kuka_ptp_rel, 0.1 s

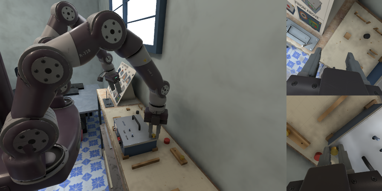R joints -12 20 28 91 2 41 130, 451 -97 942, -1 2 -100, -88 48 1, 21. L joints 24 -1 21 124 -2 19 3, 372 329 1007, 28 14 -95, 42 -91 -1, 60. Torso joints 695. Base. Camera 196 -556 1336, 36 85 -38, 93 -37 5

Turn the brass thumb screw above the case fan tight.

R: GRIP(28.2)
